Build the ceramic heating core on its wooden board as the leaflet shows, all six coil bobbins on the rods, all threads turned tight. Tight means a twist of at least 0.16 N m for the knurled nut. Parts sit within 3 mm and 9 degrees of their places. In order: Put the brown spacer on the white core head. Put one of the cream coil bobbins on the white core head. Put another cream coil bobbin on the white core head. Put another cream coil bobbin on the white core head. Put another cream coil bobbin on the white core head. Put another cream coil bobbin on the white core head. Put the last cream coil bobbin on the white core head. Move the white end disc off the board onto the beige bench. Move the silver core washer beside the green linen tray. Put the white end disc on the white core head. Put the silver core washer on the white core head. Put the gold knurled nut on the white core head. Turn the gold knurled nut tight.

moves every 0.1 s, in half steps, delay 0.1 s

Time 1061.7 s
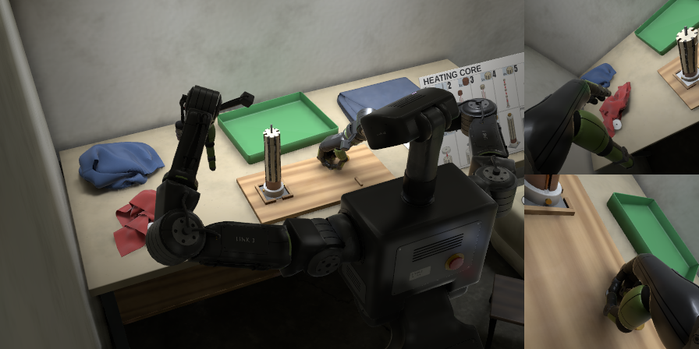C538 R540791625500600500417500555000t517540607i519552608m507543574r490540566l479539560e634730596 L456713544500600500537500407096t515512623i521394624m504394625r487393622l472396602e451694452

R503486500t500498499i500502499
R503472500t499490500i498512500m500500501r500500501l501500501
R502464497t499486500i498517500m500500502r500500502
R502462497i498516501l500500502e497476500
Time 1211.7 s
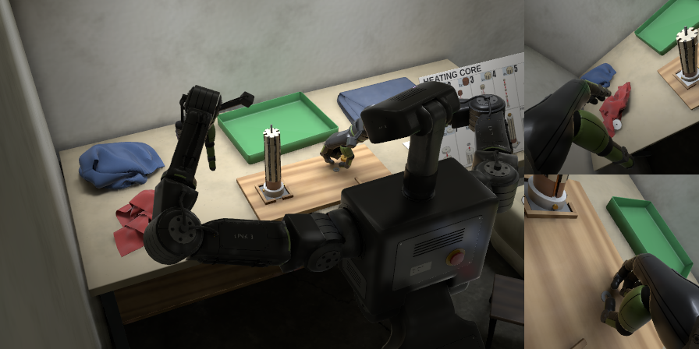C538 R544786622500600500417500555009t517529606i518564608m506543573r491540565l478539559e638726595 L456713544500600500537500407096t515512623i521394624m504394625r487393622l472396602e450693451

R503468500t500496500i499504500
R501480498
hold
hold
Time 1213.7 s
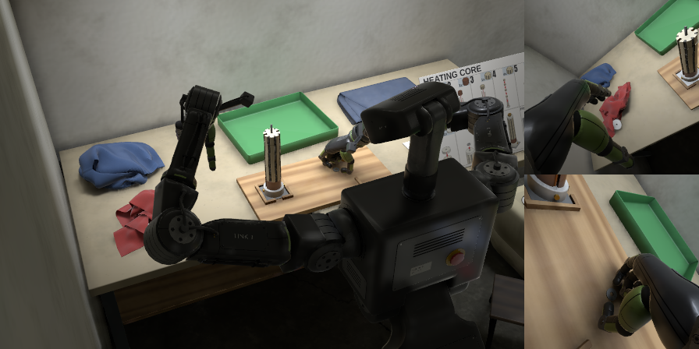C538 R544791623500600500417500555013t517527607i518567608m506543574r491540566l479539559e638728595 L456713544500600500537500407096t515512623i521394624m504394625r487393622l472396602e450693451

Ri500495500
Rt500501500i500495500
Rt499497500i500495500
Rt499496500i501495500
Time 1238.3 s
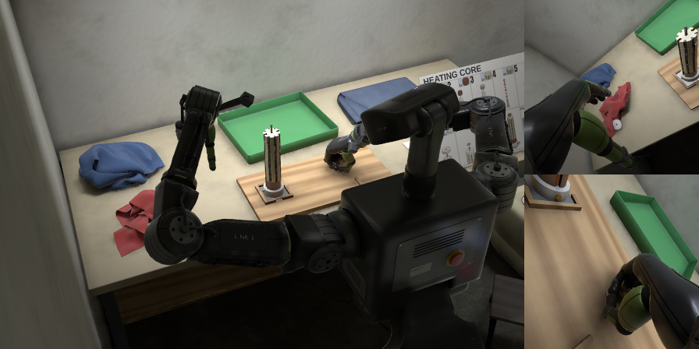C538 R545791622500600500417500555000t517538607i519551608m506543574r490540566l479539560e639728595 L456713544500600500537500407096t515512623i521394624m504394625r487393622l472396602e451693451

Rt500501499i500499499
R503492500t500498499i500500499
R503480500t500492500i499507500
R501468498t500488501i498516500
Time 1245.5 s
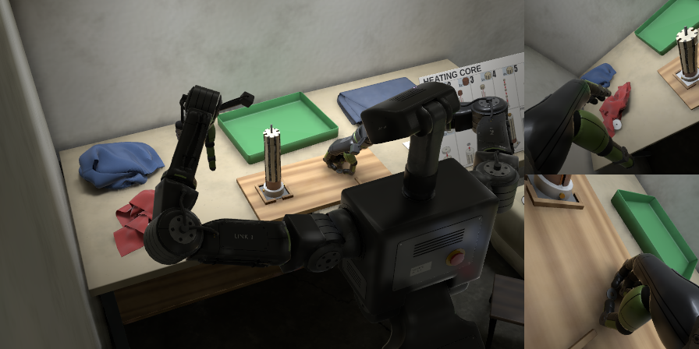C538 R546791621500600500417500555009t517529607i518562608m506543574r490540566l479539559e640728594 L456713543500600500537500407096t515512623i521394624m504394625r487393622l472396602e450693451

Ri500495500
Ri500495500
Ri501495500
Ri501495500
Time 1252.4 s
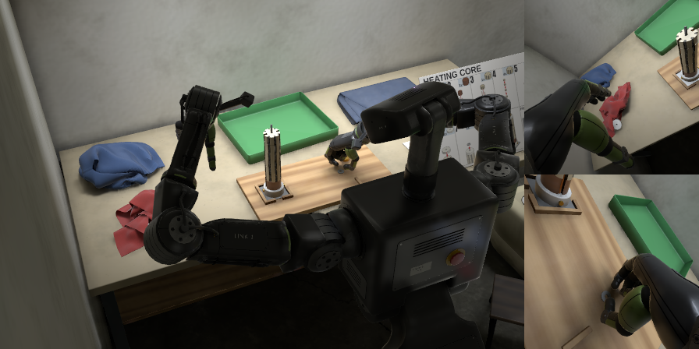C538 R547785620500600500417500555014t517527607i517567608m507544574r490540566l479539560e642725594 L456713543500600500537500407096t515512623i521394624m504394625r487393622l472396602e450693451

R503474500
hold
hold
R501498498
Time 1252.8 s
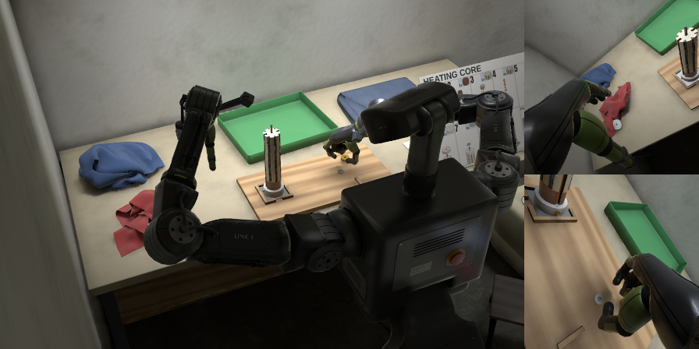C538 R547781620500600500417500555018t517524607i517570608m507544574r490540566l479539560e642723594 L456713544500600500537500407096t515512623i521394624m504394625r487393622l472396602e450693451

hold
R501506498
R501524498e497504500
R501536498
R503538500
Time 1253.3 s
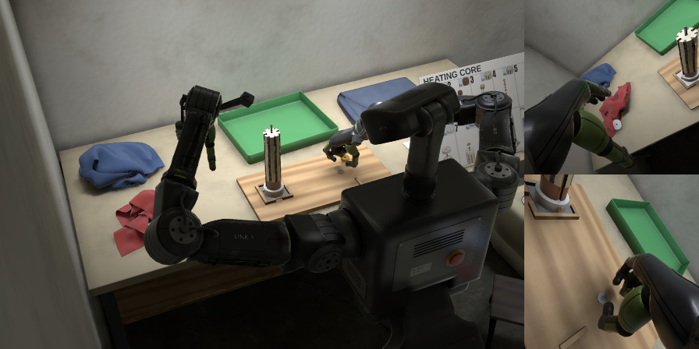C538 R547785620500600500417500555018t517524607i517570608m507544574r490540566l479539560e641725594 L456713543501600500537500407096t515512623i521394624m504394625r487393622l472396602e451693451

R503532500
R503524500
R503514500
R501504498
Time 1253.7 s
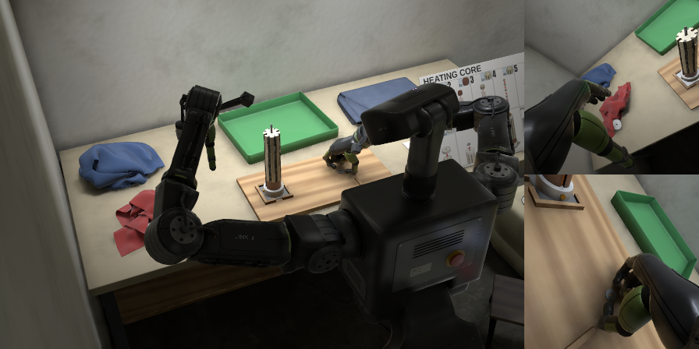C538 R547791620500600500417500555018t517524607i517570608m507544574r490540566l479539560e641727594 L456713544500600500537500407096t515512623i521394624m504394625r487393622l472396602e451693451

hold
hold
hold
Rt500505500i500495500
R503498500
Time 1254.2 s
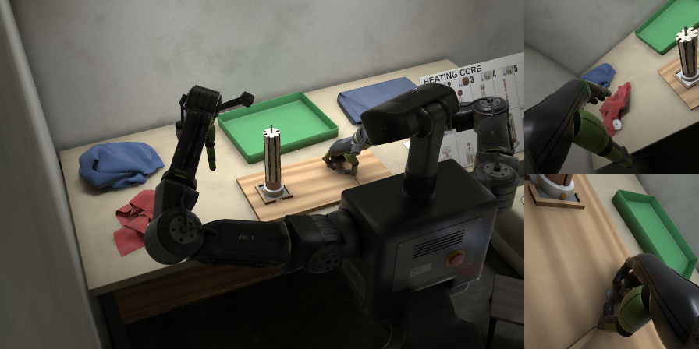C538 R547791620500600500417500555017t517525607i517569608m507544574r490540566l479539560e641728594 L456713543500600500537500407096t515512623i521394624m504394625r487393622l472396602e451693451

Ri501495500
Ri501495500
Rt500501500i500495500
Rt500501500i500495500
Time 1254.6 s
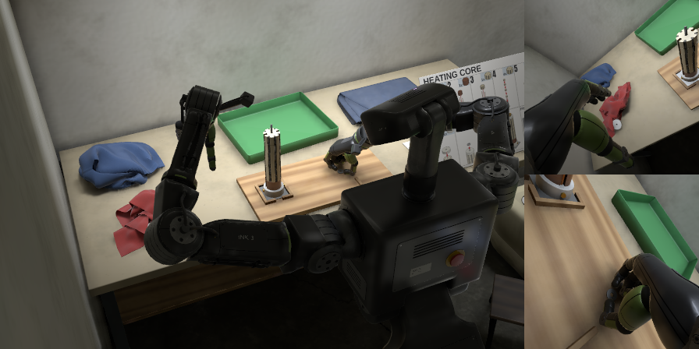C538 R547791620500600500417500555009t517529607i518562608m507544574r490540566l479539560e641728594 L456713543500600500537500407096t515512623i521394624m504394625r487393622l472396602e451693451

Rt500503500i500495500
Rt501504500i501495500
Ri501495500
Rt500504500i500495500
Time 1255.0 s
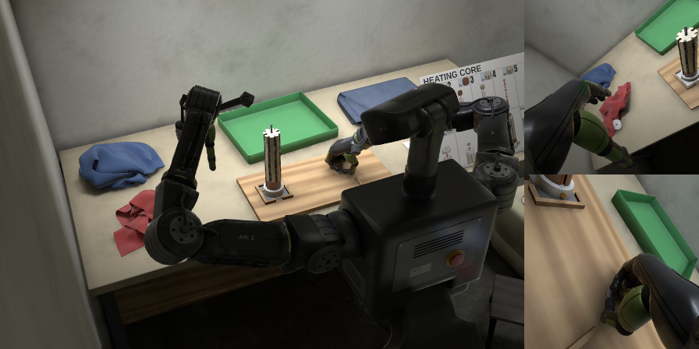C538 R547791620500600500417500555002t518533607i519557608m507543574r490540566l479539560e641728594 L456713543500600500537500407096t515512623i521394624m504394625r487393622l472396602e451693451

Ri501495500
Rt500503500
Rt500503499i500497499
Rt500504499
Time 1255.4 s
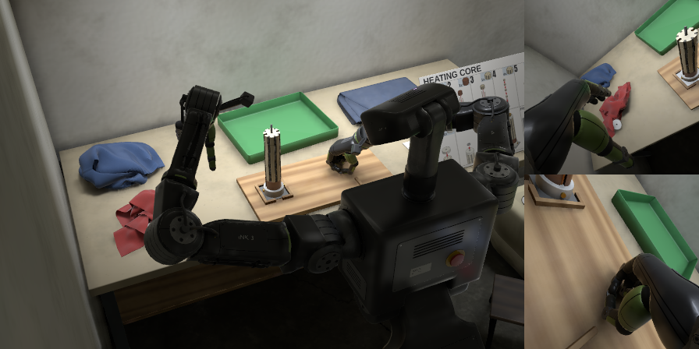C538 R547791620500600500417500555000t518536607i519552608m507543574r490540566l479539560e641728594 L456713543500600500537500407096t515512623i521394624m504394625r487393622l472396602e451693451

Rt500504500
Rt500504500
Rt500504500
Rt500501499i500498499r500500499l500500499
Rt501502498i501497498m500500498r500500497l500500498
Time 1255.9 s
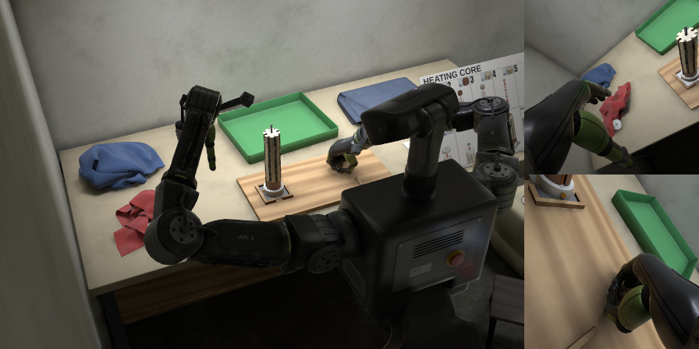C538 R547791620500600500417500555000t517540607i519552608m507543574r490540566l479539560e641728594 L456713543500600500537500407096t515512623i521394624m504394625r487393622l472396602e451693451

R501490498t500500499i500499499r500500498
R503478500t500494500i499507500m500500499
R503468500t500488501i498516500m500500501r500500501l500500501
R503464500t499487500i498517500m500500502r500500502
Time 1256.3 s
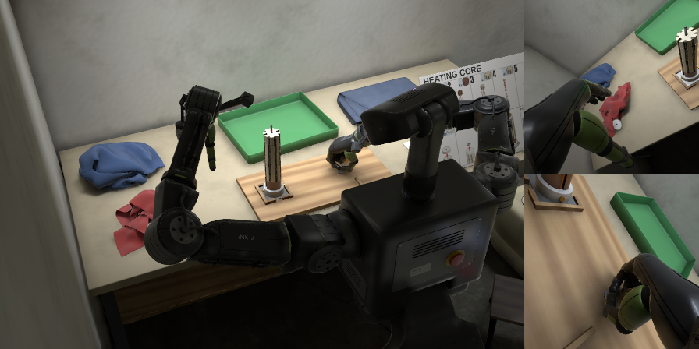C538 R547788620500600500417500555000t517537606i519555607m507544572r490540564l478539558e641727594 L456713544500600500537500407096t515512623i521394624m504394625r487393622l472396602e451693451

R501464498t499489501
R501464498
R501474498t500497500i500502500
R501488498
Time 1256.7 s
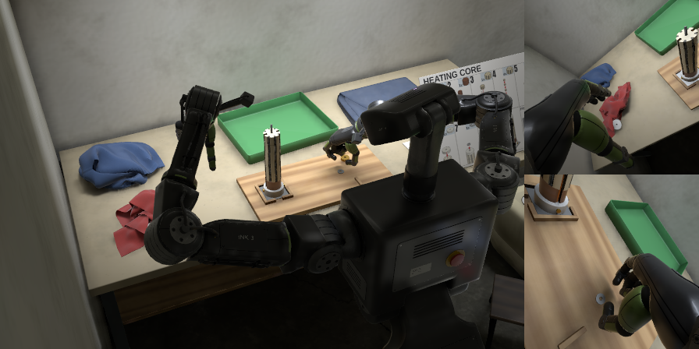C538 R547781620500600500417500555017t517524607i517569607m507544574r490540566l478539559e642724594 L456713543500600500537500407096t515512623i521394624m504394625r487393622l472396602e451693451

R503496500
hold
hold
R504514498
R504532498
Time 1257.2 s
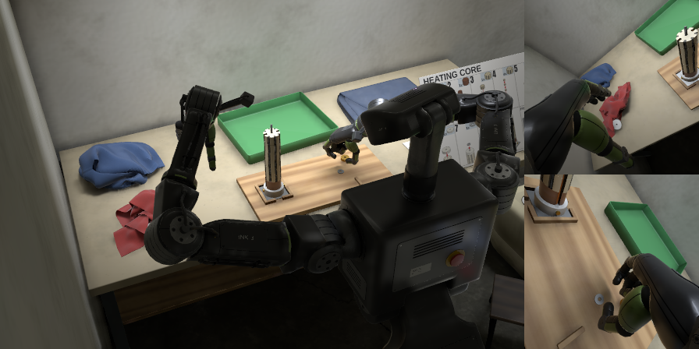C538 R547781620500600500417500555018t517524607i517570608m507544574r490540566l478539559e642724594 L456713543500600500537500407096t515512623i521394624m504394625r487393622l472396602e451693451

R504540498
R503538500
R503530500e497510500
R501520498
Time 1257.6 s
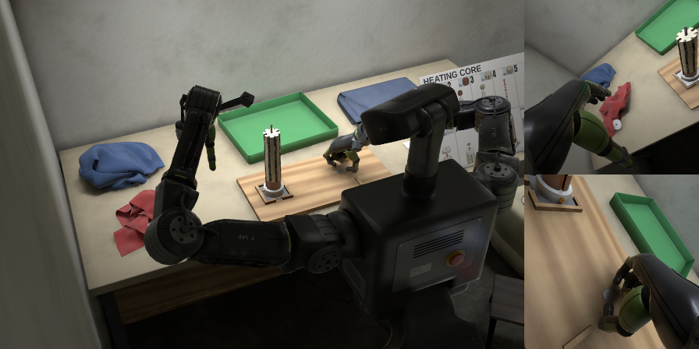C538 R547789620500600500417500555018t517524607i517570608m507544574r490540566l478539559e642727594 L456713544500600500537500407096t515512623i521394624m504394625r487393622l472396602e451693451

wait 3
R503498500
hold
Rt500505500i500495500
hold
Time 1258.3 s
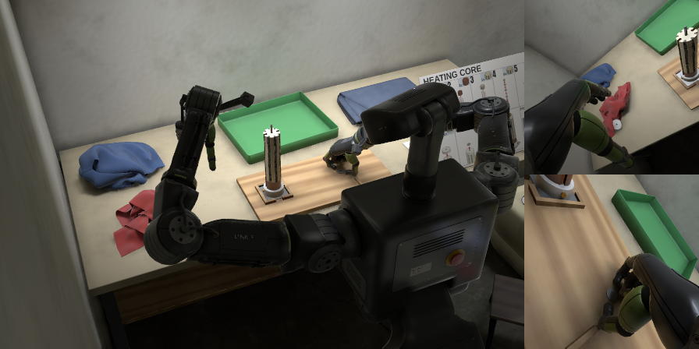C538 R547791620500600500417500555018t517524607i517570608m507544574r490540566l478539559e641728594 L456713543500600500537500407096t515512623i521394624m504394625r487393622l472396602e450693451

Ri500495500
Ri501495500
Ri501495500
Rt500497500i501495500
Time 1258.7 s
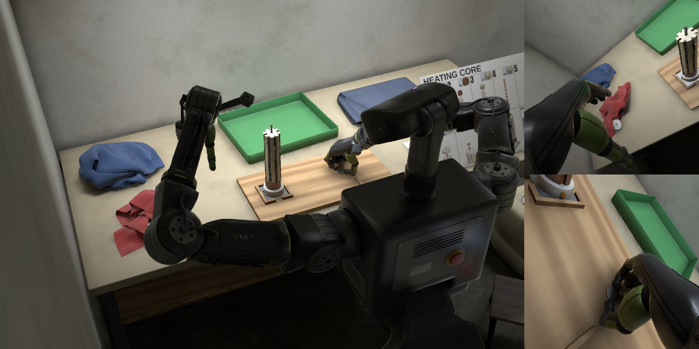C538 R547791620500600500417500555010t517529607i518563608m507544574r490540566l478539559e641728594 L456713543500600500537500407096t515512623i521394624m504394625r487393622l472396602e450693451

Rt500496500i500495500
Ri500495500
Ri500495500
Ri500495500
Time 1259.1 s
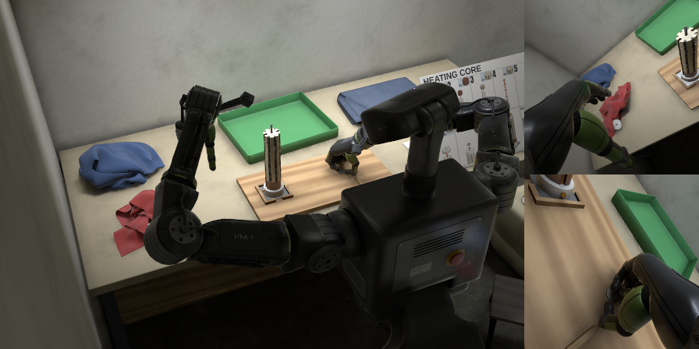C538 R547791620500600500417500555010t517526607i518557608m507544574r490540566l478539559e641728594 L456713543500600500537500407096t515512623i521394624m504394625r487393622l472396602e451693451

Ri501495500
Rt500501500i500499500
Rt500504499i500498499m500500499r500500499l501500499
Rt500505500i500498500m499500500r499500500l501500500
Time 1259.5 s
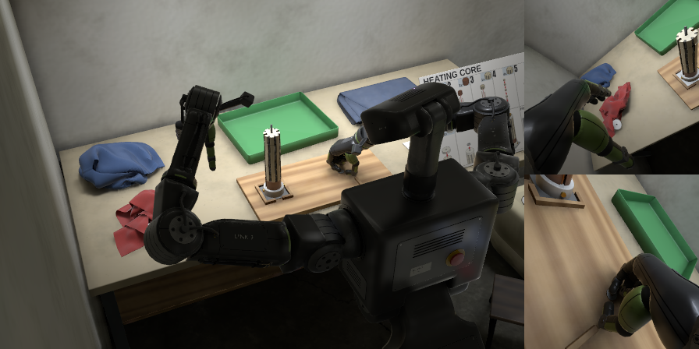C538 R547791620500600500417500555008t517525607i519553608m507544574r490540566l478539559e641728594 L456713543500600500537500407096t515512623i521394624m504394625r487393622l472396602e451693451

Rt500505500
Rt500505500l500500501
Rt500505500
Rt500505500r501500500
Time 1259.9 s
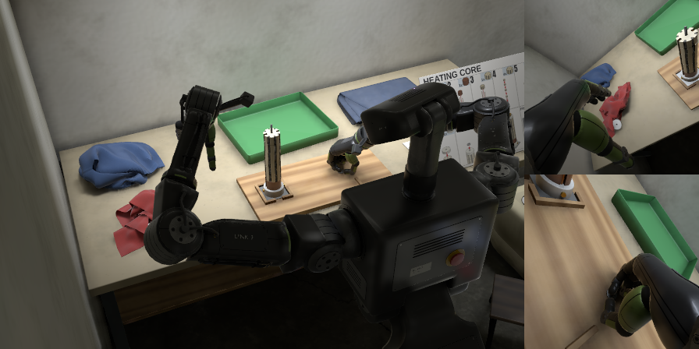C538 R547791620500600500417500555001t517531607i519552608m506543574r489540566l479539559e641728594 L456713543500600500537500407096t515512623i521394624m504394625r487393622l472396602e451693451

Rt500505500
Rt500505500
Rt500505500
Rt500505500
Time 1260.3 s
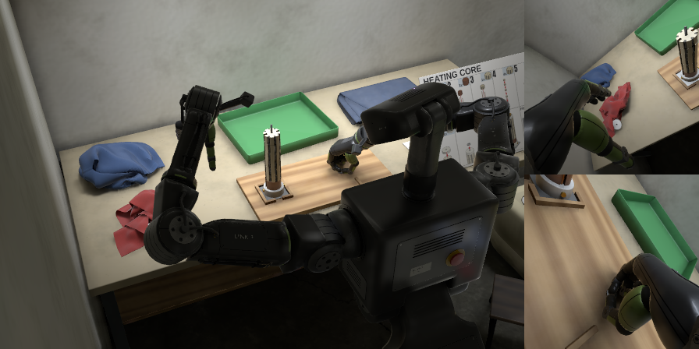C538 R547791620500600500417500555000t517538607i519552608m506543574r490540566l479539560e641728594 L456713543500600500537500407096t515512623i521394624m504394625r487393622l472396602e451693451

Rt500500499
R503490500t501498499i500501499
R503478500t500492500i499508500
R503468500t500488501i498515500
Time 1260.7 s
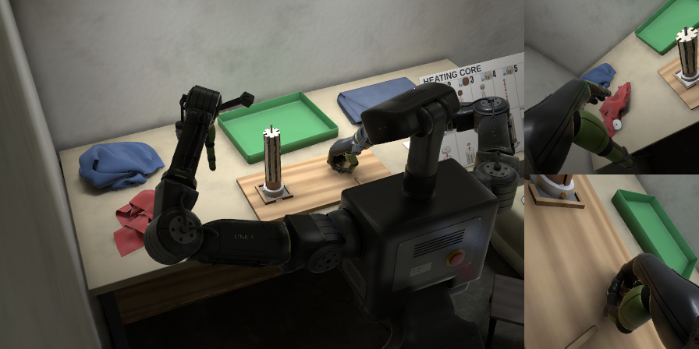C538 R547790620500600500417500555000t517538606i519552608m506543574r490540566l479539560e642727594 L456713544500600500537500407096t515512623i521394624m504394625r487393622l472396602e450693451

R501464498t500487501i498517500
R501462498
R501464498t500495500
R501474498t500498499
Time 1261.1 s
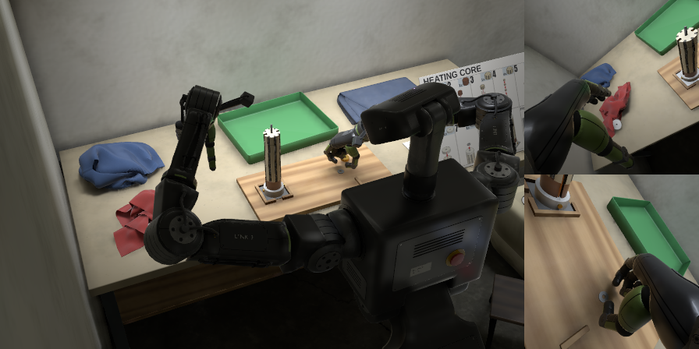C538 R547783620500600500417500555017t517525607i517570608m506544574r490540566l479539560e642724594 L456713543500600500537500407096t515512623i521394624m504394625r487393622l472396602e451693451

R502488497
hold
R503498500
hold
R502508501
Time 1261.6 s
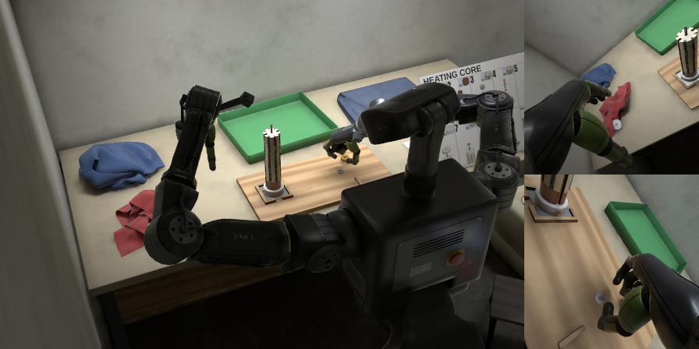C538 R547780620500600500417500555018t517524606i517570608m506544574r490540566l479539560e642723594 L456713544500600500537500407096t515512623i521394624m504394625r487393622l472396602e451693451

R500524500
R501536498
R501540498e493512502
R500534500
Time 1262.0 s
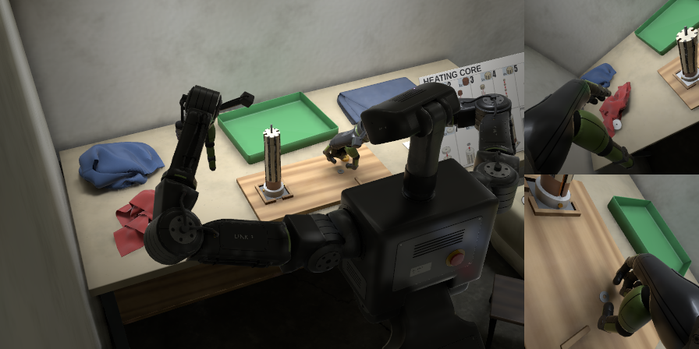C538 R547786620500600500417500555018t517524606i517570608m506544574r490540566l479539560e642726594 L456713544500600500537500407096t515512623i521394624m504394625r487393622l472396602e451693451

R500524500
R503512500
hold
hold
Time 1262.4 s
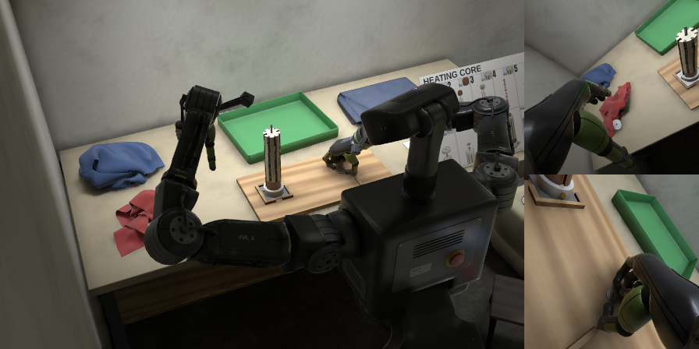C538 R547791620500600500417500555018t517524606i517570608m506544574r490540566l479539560e641728594 L456713544500600500537500407096t515512623i521394624m504394625r487393622l472396602e451693451

hold
Rt500505500i500495500
hold
Ri500495500
Ri501495500
Rt500501500i501495500
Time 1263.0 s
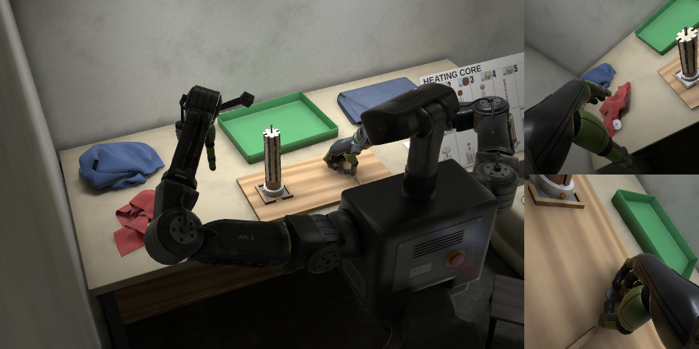C538 R547791620500600500417500555012t517528606i517566608m506543574r490540566l479539560e641728594 L456713543500600500537500407096t515512623i521394624m504394625r487393622l472396602e451693451

Rt500497500i501495500
Rt500496500i501495500
Ri500495500
Ri500495500
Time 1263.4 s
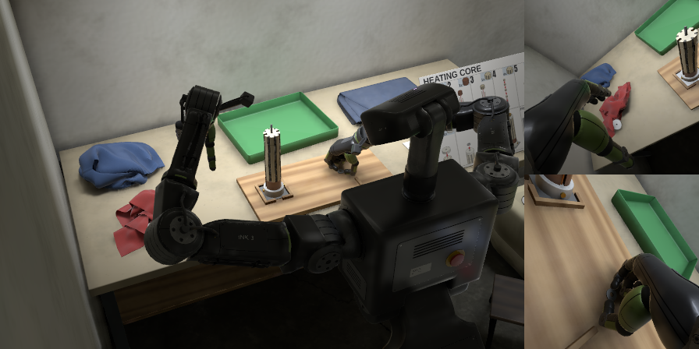C538 R547791620500600500417500555010t517527606i518561608m506543574r490540566l479539560e641728594 L456713543500600500537500407096t515512623i521394624m504394625r487393622l472396602e451693451

Ri500495500
Ri501495500
Ri501494499
Rt500502500i500498499
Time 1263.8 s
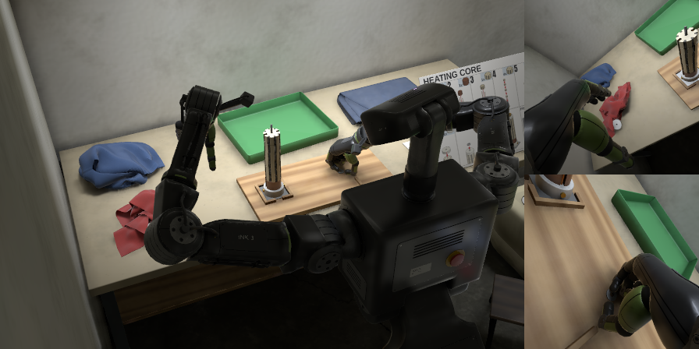C538 R547791620500600500417500555009t517525606i519555608m506543574r490540566l479539560e641728594 L456713543500600500537500407096t515512623i521394624m504394625r487393622l472396602e451693451

Rt500505499i500497498m500500498r500500498l500500498
Rt500505500i500499500m500500501r499500500l501500500
Rt500505500m500500501l501500500
Rt500504501i500499501r500500501l500500501
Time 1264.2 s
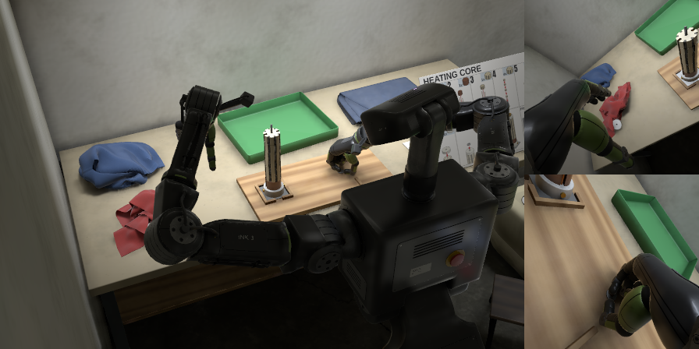C538 R547791620500600500417500555003t517530606i519552607m506543573r490540565l479539559e641728594 L456713543500600500537500407096t515512623i521394624m504394625r487393622l472396602e451693451

Rt500505500
Rt500505500
Rt500505500
Rt500505500
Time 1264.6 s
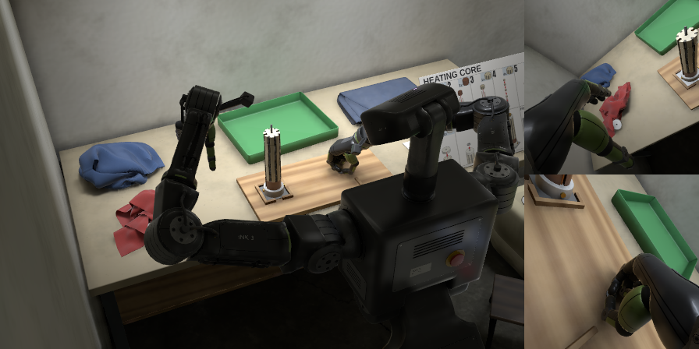C538 R547791620500600500417500555000t517535607i519551608m506543574r490540566l479539560e641728594 L456713543500600500537500407096t515512623i521394624m504394625r487393622l472396602e451693451

Rt500505500
Rt500505500
Rt500501499i500499499
Rt501502498i501497498m500500498r500501498l500500499
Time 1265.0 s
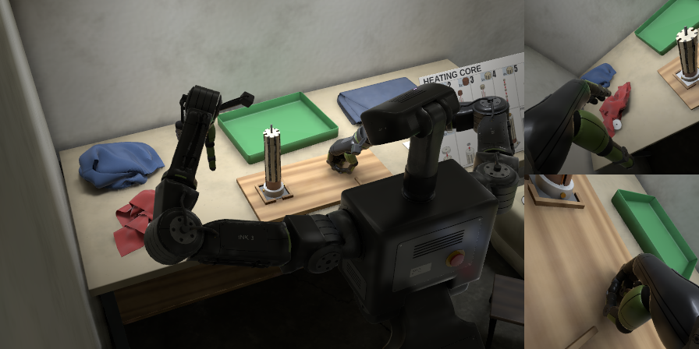C538 R547791620500600500417500555000t517540607i519552609m506543574r490540566l479539560e641728594 L456713543500600500537500407096t515512623i521394624m504394625r487393622l472396602e451693451

R503492500t500500498i500499498
R503480500t500495501i499507500m500500499r500500499
R501468498t500488501i498516500m500500501r500500501l501500500
R501462498t500487500i498517500m500500502l501500501
